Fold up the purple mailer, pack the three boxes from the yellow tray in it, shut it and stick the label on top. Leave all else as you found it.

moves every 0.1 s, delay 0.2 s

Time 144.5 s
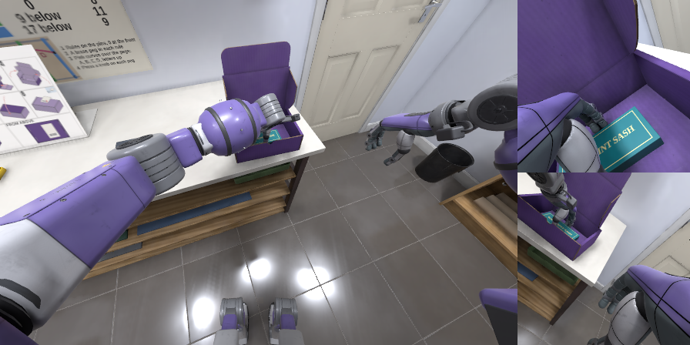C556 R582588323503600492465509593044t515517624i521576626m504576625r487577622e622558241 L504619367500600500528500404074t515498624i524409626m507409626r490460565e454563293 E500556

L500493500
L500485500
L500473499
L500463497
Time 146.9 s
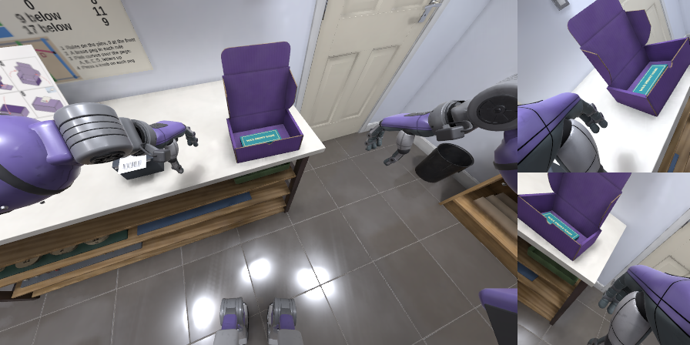C556 R582588323503600492465509593044t515517624i521576626m504576625r487577622e622558241 L453591322501600509484509402074t515498624i524409626m507409626r490460566e384545252 E500556

B497512500
B496515500
L499500499 B496519499
B495522499
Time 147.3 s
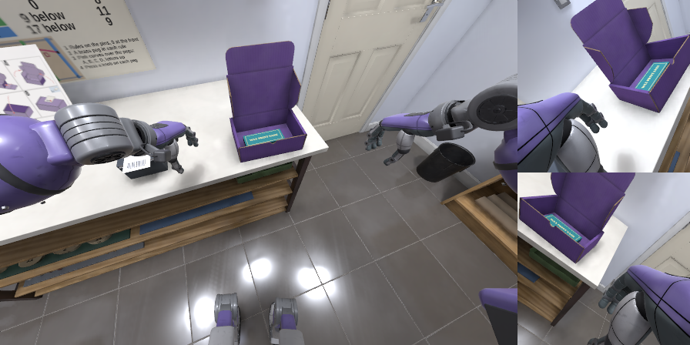C556 R582588323503600492465509593044t515517624i521576626m504576625r487577622e622558241 L453591322501600509484509402074t515498624i524409626m507409626r490460566e384545252 E500556

L499500500 B494525499
B493527500
B493530500
B493531500
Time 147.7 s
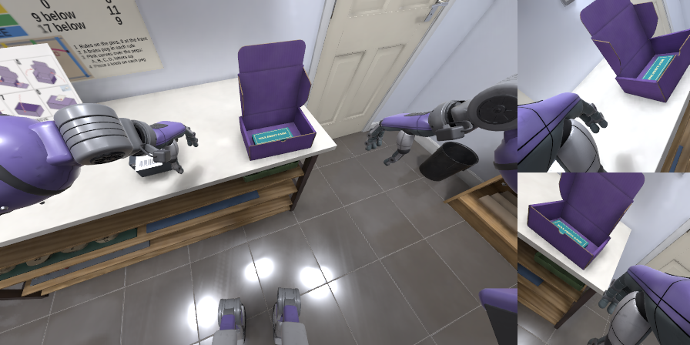C556 R582588323503600492465509593044t515517624i521576626m504576625r487577622e623558241 L453591322501600509484509402074t515498624i524409626m507409626r490460566e386545252 E500556

B492534499
B491536499
B491538499
B491539499
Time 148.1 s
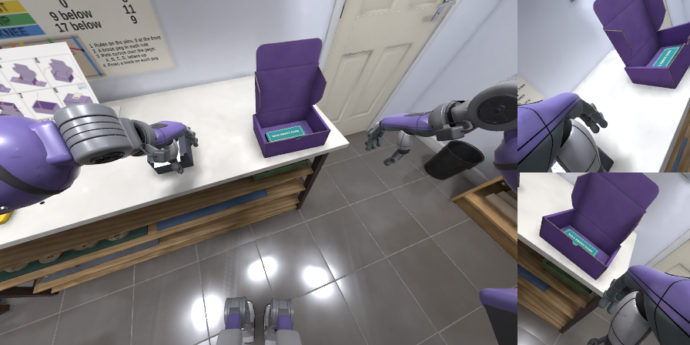C556 R582588323503600492465509593044t515517624i521576626m504576625r487577622e622558241 L453591322501600509484509402074t515498624i524409626m507409626r490460566e384545252 E500556

B491540499
B491540499
B490540499
B490541499
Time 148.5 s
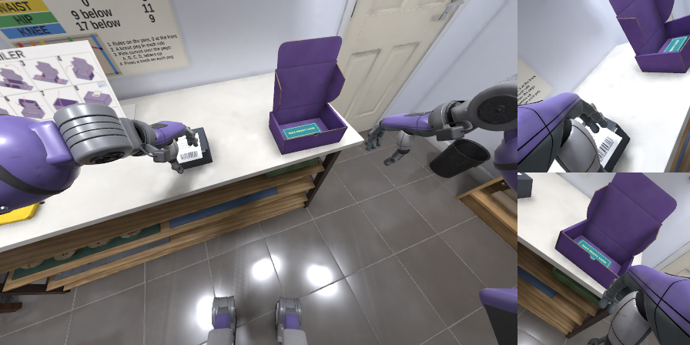C556 R582588323503600492465509593044t515517624i521576626m504576625r487577622e622558241 L453591322502600509484509402074t515498624i524409626m507409626r490460566e385545252 E500556

B490540499
B491540500
B491539500
B491538499
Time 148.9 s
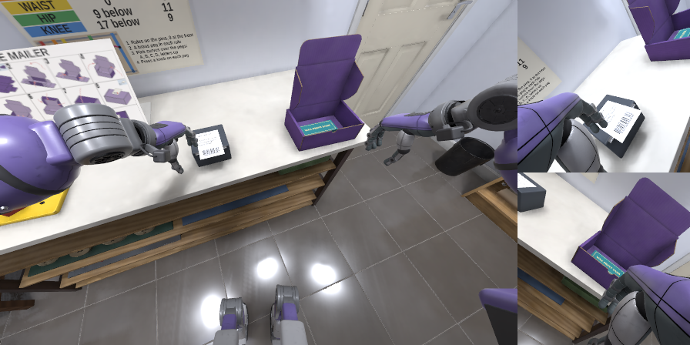C556 R582588323503600492465509593044t515517624i521576626m504576625r487577622e622558241 L453591322501600509484509402074t515498624i524409626m507409626r490460566e384545252 E500556

B491537499
B491536499
B492534499
B493530499
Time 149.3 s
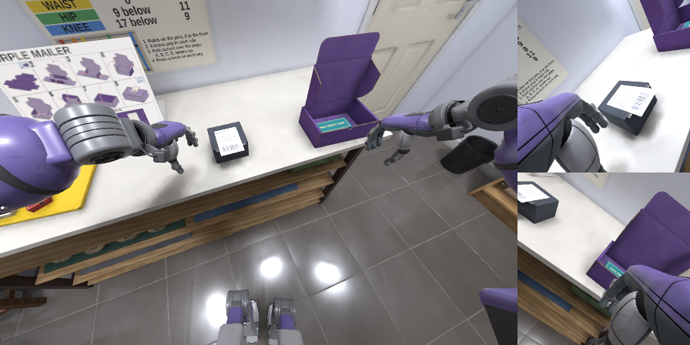C556 R582588323503600492465509593044t515517624i521576626m504576625r487577622e622558241 L453591322501600509484509402074t515498624i524409626m507409626r490460566e384545252 E500556

B493528500
B494525500
B495522500
B496519499
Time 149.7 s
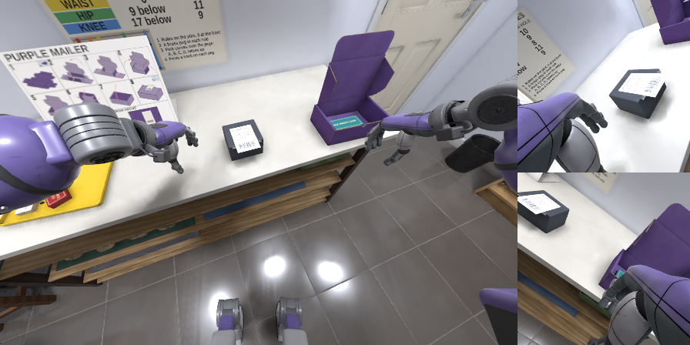C556 R582588323503600492465509593044t515517624i521576626m504576625r487577622e622558241 L453591322502600509484509402074t515498624i524409626m507409626r490460566e385545252 E500556

B496517499
B497513500
B497510500
B498506500
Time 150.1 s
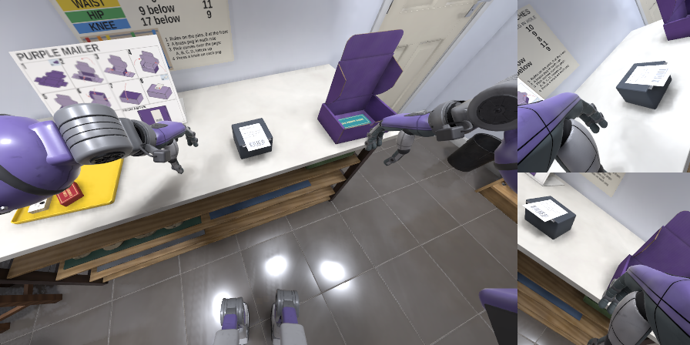C556 R582588323503600492465509593044t515517624i521576626m504576625r487577622e623558241 L453591322502600509484509402074t515498624i524409626m507409626r490460566e385545252 E500556

hold
hold
hold
L475504504499491500500t500506500i500494499m500494499
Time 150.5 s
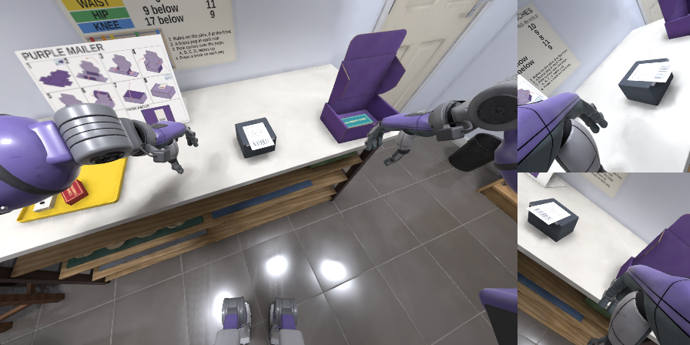C556 R582588323503600492465509593044t515517624i521576626m504576625r487577622e622558241 L453591322502600509484509402074t515498624i524409626m507409626r490460566e384545252 E500556

L448507507498483499500t500508500i500491499m500492499
L433507505498478499500m500493500
L435504501499479500500i500496500
L434502499498479500500
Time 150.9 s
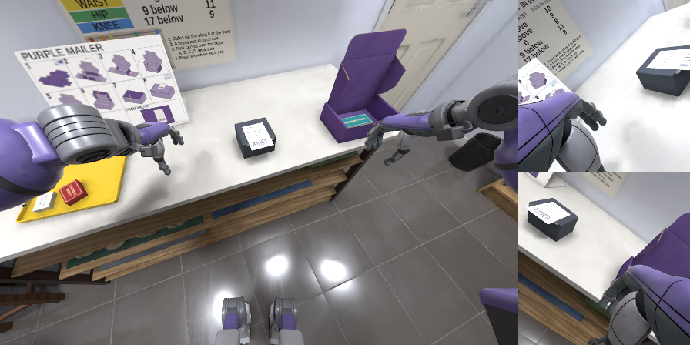C556 R582588323503600492465509593044t515517624i521576626m504576625r487577622e622558241 L436593323501600507503507400089t515505624i524401625m507402625r490460566e381540244 E500556

L435500497498479500500
L436500492498479500500
L437500488499480500500
L436501484498480500500
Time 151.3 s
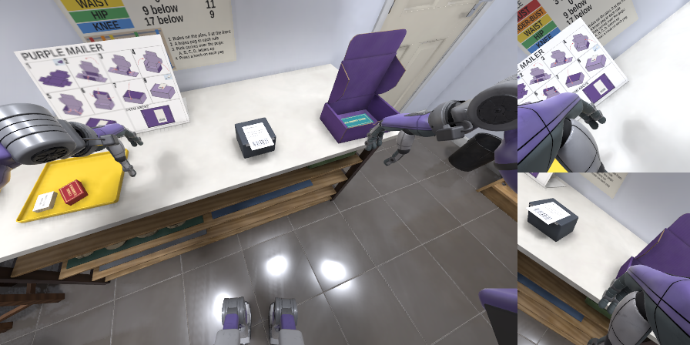C556 R582588323503600492465509593044t515517624i521576626m504576625r487577622e622558241 L409594321500600504533504406091t515506624i524400625m507401626r490460566e378532233 E500556

L440503482498481500500
L442510480498481500500
L445518478499482500500
L448526476499483499500e500495488
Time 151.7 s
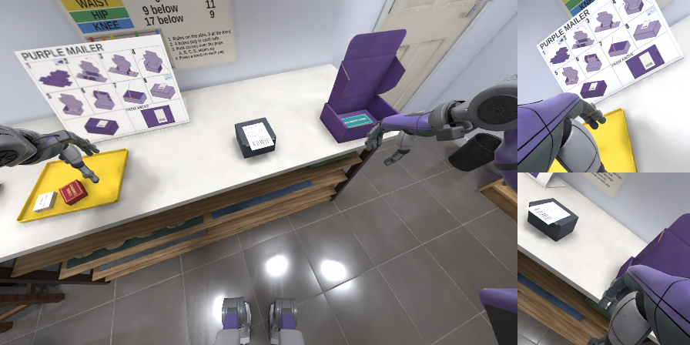C556 R582588323503600492465509593044t515517624i521576626m504576625r487577622e622558241 L383595314500600502558502418091t515506624i524400625m507401626r490460566e377523224 E500556

L453529476499485500500
L471520485499491500500
L489509493
hold
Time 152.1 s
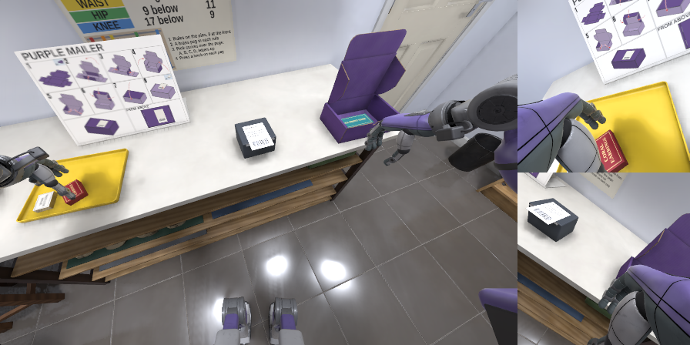C556 R582588323503600492465509593044t515517624i521576626m504576625r487577622e622558241 L365605304500600500573500432091t515506624i524400625m507401626r490460566e377522221 E500556

hold
L490508507500499501500t500497500i500504500m500502500
L481517512t500496501i500503501m500501500
L481523511t500491501i500504501m500504500r500500498
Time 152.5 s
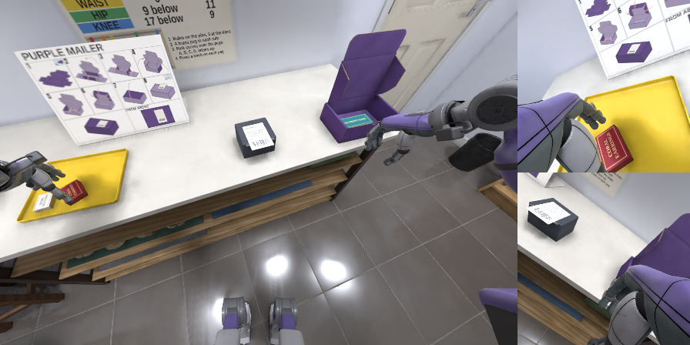C556 R582588323503600492465509593044t515517624i521576626m504576625r487577622e622558241 L364607305500600500574500432090t515505624i524401625m507401626r490460566e377523222 E500556

L489523507t499499500i500501500m499500500r500501500
L495522503500500500500t500496500i500503500m500502500r500500499
L499518501t500504499i500499499m500500499r500500501
L500510500m500501500
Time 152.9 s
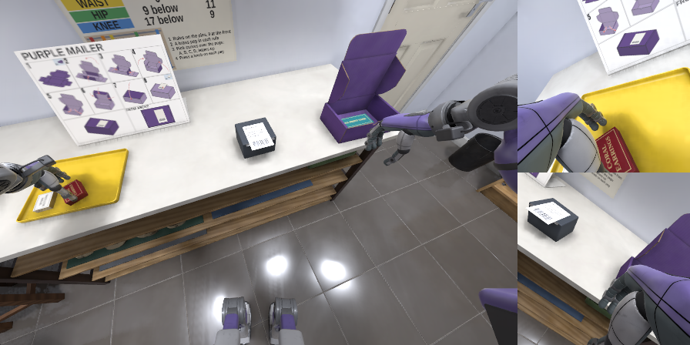C556 R582588323503600492465509593044t515517624i521576626m504576625r487577622e622558241 L358617308500600500574500433080t515500625i524405626m506403625r490460565e377529227 E500556

hold
L500500500t500501500
L500500500
Lt500497500i500504500m500502500
Lt500491500i500510500m500508500
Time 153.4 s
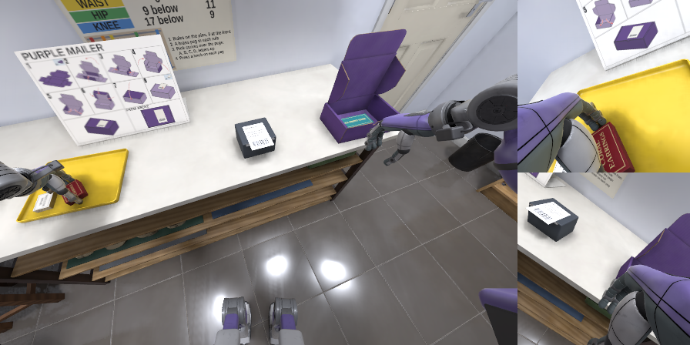C556 R582588323503600492465509593044t515517624i521576626m504576625r487577622e622558241 L358619308500600500574500433084t515503624i524404625m506404625r490460566e377530228 E500556

Lt500488500i500513500m500512500
Lt500489500i500512500m500512500
Lt500499500i500501500m500505500
Lt500497500i499501500m500500499
Lt500491500i499503500m500501499r500500498
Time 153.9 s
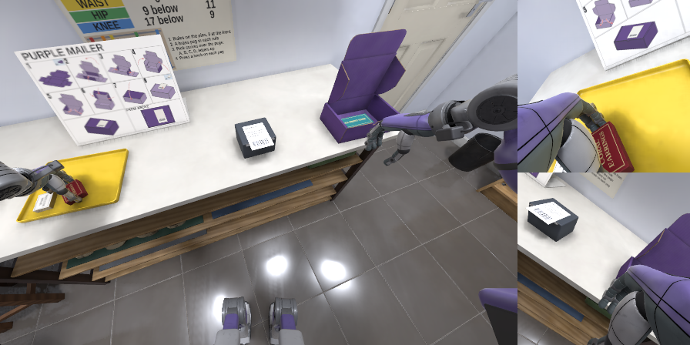C556 R582588323503600492465509593044t515517624i521576626m504576625r487577622e622558241 L358619308500600500574500433066t515495624i524414625m506414626r490460566e377530228 E500556

Lt500486500i499506500m500504499r500500497
hold
Lt501487500i500508500m500506500r500500497
Lt501488500m500507500r500500497
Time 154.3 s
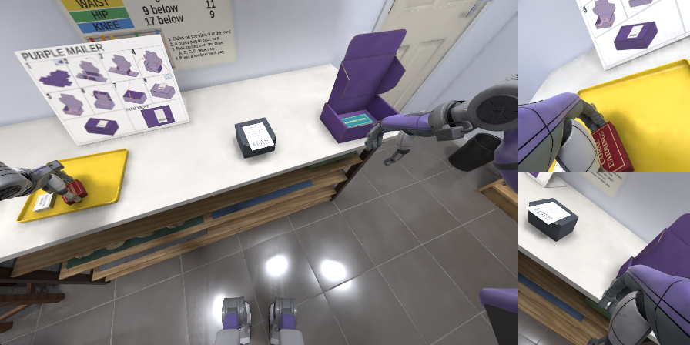C556 R582588323503600492465509593044t515517624i521576626m504576625r487577622e622558241 L358619308500600500574500433066t515494624i523414625m506413625r490460564e377530228 E500556

hold
Lm500506499r500500497
L500497500
L502482501
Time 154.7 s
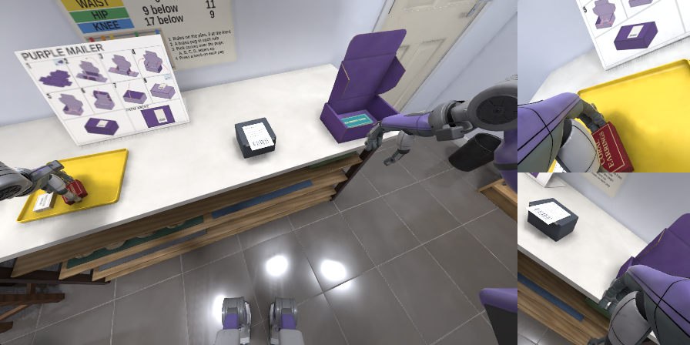C556 R582588323503600492465509593044t515517624i521576626m504576625r487577622e622558241 L358619308500600500574500433065t515494625i524414625m506414625r490460560e377530228 E500556

L505466504r500499498
L515458512500502500500
L527458520500504500500
L538463527500506500500r500499499
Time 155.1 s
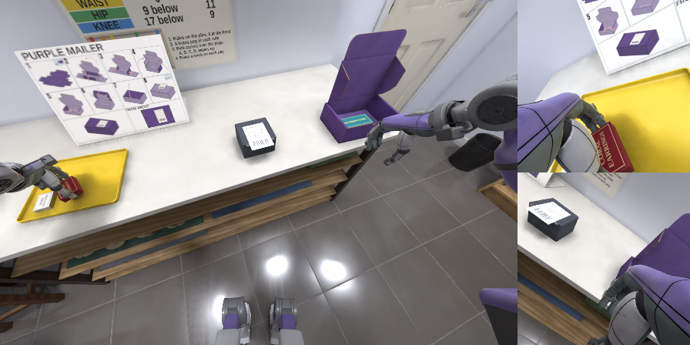C556 R582588323503600492465509593044t515517624i521576626m504576625r487577622e622558241 L359610310500600500574500433065t515494625i524414625m506414625r490459558e377526225 E500556

L545469529500507500500
L551480529500508500500
L555489528500509500500r500499499
L558496527500509500500
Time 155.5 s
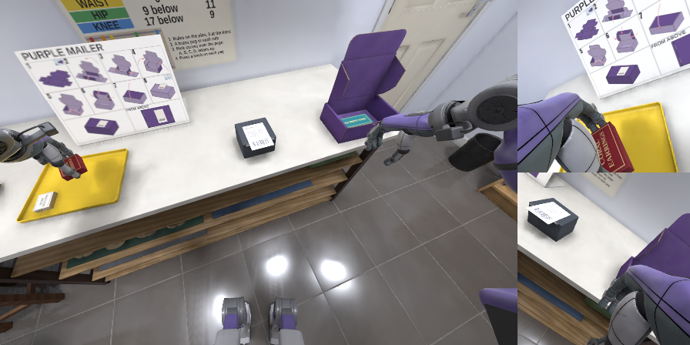C556 R582588323503600492465509593044t515517624i521576626m504576625r487577622e622558241 L376595320500600500568500426065t515494625i524414625m506414625r490458557e377530231 E500556

L559498526500508500500
L562500524500509499500e513522538
L562500522500509499500e515519537
L561500516500509500500e517517535
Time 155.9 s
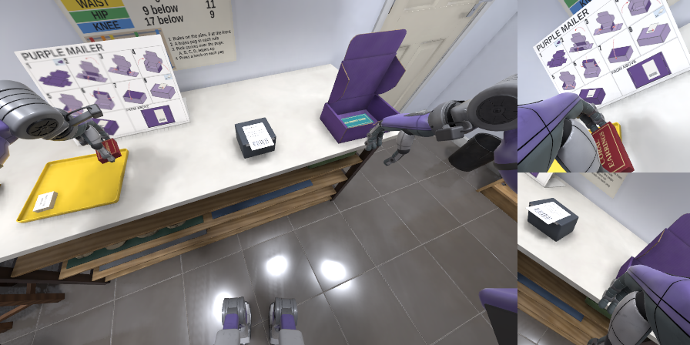C556 R582588323503600492465509593044t515517624i521576626m504576625r487577622e622558241 L403593333500600500556500417065t515494625i524414625m506414625r490457556e381540245 E500556

L564501511500509500500e520518535
L565501508500509500500e523517535
L564500506500509500500e525516534
L566499505500509500500e529515535
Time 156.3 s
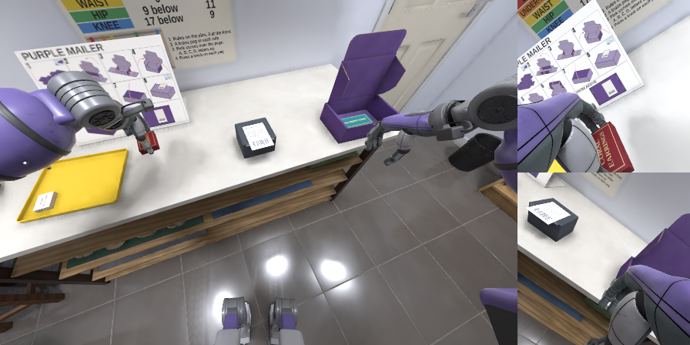C556 R582588323503600492465509593044t515517624i521576626m504576625r487577622e622558241 L426593338500600500547500412065t515494625i524414625m506414625r490457556e389547260 E500556

L564500502500509500500e531514533
L565500498500509499500e533513531
L560500495500508499500e532510527
L538501495500506500500
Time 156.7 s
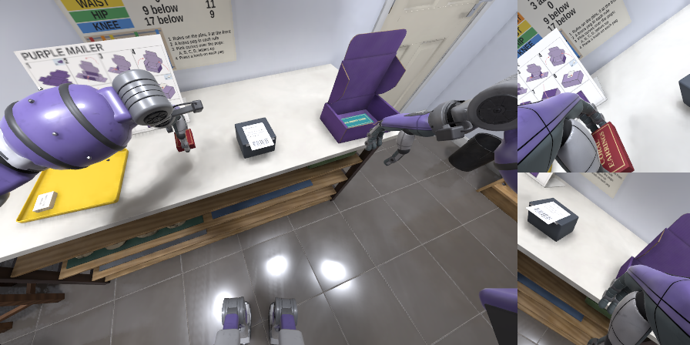C556 R582588323503600492465509593044t515517624i521576626m504576625r487577622e622558241 L453593340500600500535500406065t515494625i524414625m506414625r490457556e402553274 E500556

L514500498
hold
hold
hold
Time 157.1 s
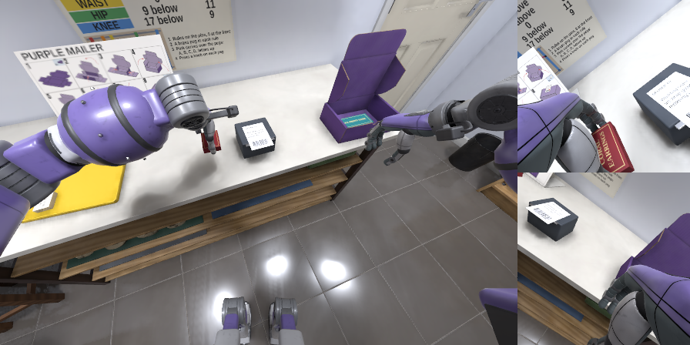C556 R582588323503600492465509593044t515517624i521576626m504576625r487577622e622558241 L466593339500600500529500404065t515494625i524414625m506414625r490457556e407555279 E500556

hold
hold
B501497500
B501494500
B502490500
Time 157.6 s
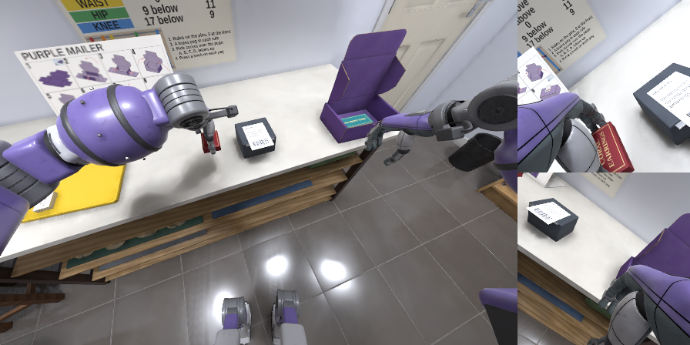C556 R582588323503600492465509593044t515517624i521576626m504576625r487577622e622558241 L466594339500600500529500404065t515494625i524414625m506414625r490457556e407555279 E500556

B503486500
B504483500
B505480500
B506477500
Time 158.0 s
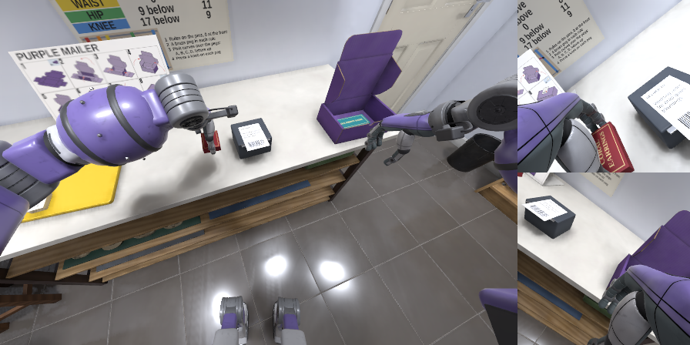C556 R582588323503600492465509593044t515517624i521576626m504576625r487577622e622558241 L466594339500600500529500404065t515494625i524414625m506414625r490457556e407555279 E500556

B506474500
B507472500
B507470500
B508467500
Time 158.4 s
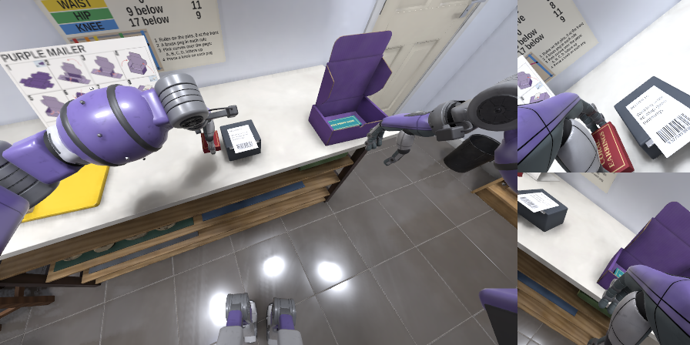C556 R582588323503600492465509593044t515517624i521576626m504576625r487577622e622558241 L466594339500600500529500404065t515494625i524414625m506414625r490457556e407555279 E500556

B508465500
B509463500
Lt502487500m499505500 B509462500
B510461500
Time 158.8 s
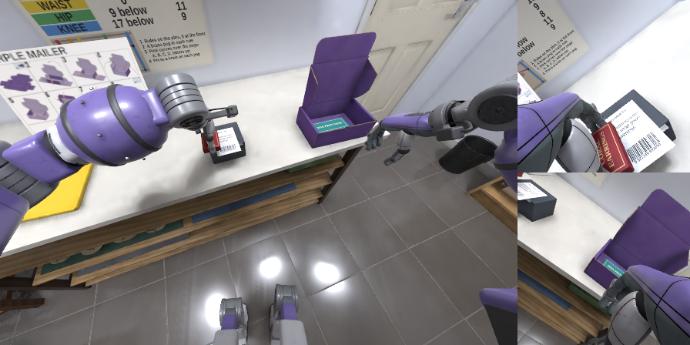C556 R582588323503600492465509593044t515517624i521576626m504576625r487577622e620558241 L466594339500600500529500404065t515494625i524414625m506414625r490457556e405555278 E500556

B510460500
B510459500
B509459500
B509459500
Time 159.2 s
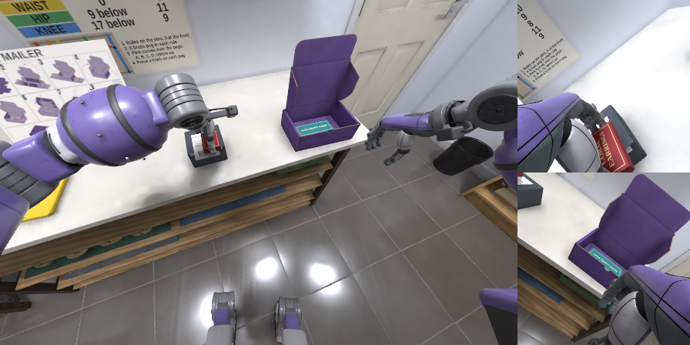C556 R582588323503600492465509593044t515517624i521576626m504576625r487577622e622558241 L466594339500600500529500404065t516494625i524414625m506414626r490457556e407555279 E500556

B510459500
B510460500
Lt500487499 B510461500
B509463500
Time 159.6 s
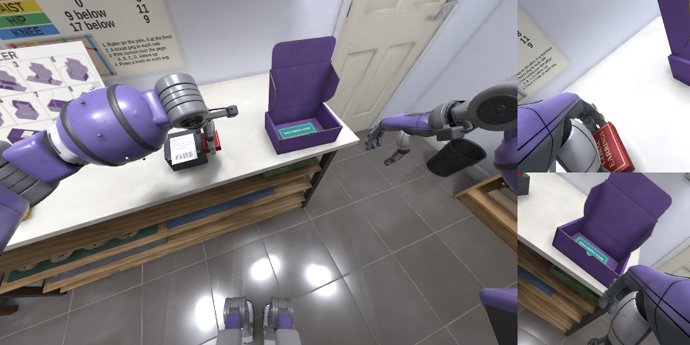C556 R582588323503600492465509593044t515517624i521576626m504576625r487577622e620558240 L466594339500600500529500404065t516494625i524414625m506414626r490457556e405555278 E500556

B508464501
B508466501
B508467500
B507470499
